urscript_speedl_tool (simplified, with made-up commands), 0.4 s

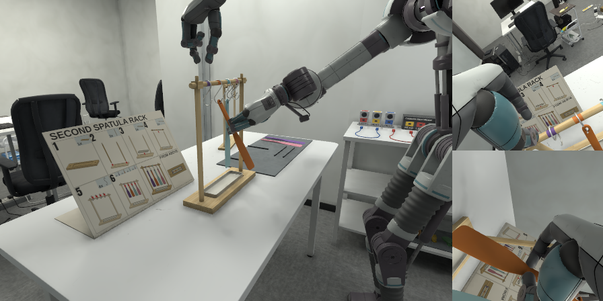R 16 189 806, -72 56 40, -51 -4 -86, 1, tips 25 42 133, 27 72 136, 9 55 79. L -65 -30 762, 0 100 0, 89 0 -46, 7, tips 22 -38 153, 24 -77 155, 8 -54 93. Base. Camera 420, 0 30 95, 100 1 0

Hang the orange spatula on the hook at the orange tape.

right: speedl(in_tool([-0.010, 0.002, 0.055, -0.05, -0.50, 0.02]), a=5)
right: rq_move(255)
right: set_thumb([0.000, 0.000, 0.000])
right: set_index([0.000, 0.000, 0.000])
right: set_middle([0.000, 0.000, 0.000])
left: speedl(in_tool([0.000, 0.000, 0.000, 0.00, 0.00, 0.00]), a=5)
left: rq_move(242)
left: set_thumb([0.000, 0.000, 0.000])
left: set_index([0.000, 0.000, 0.000])
left: set_middle([0.000, 0.000, 0.000])
set_base([0.000, 0.000, 0.000])
